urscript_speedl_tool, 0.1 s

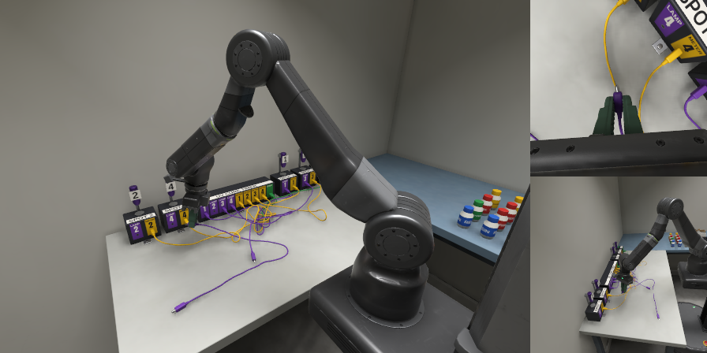R -248 488 737, -20 98 1, 4 0 100, 11. Base. Camera 585, -1 40 91, 100 2 0

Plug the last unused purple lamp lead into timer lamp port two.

speedl(in_tool([-0.046, 0.124, -0.008, -0.21, 0.00, 1.10]), a=5)
rq_move(255)
set_base([0.000, 0.000, 0.00])
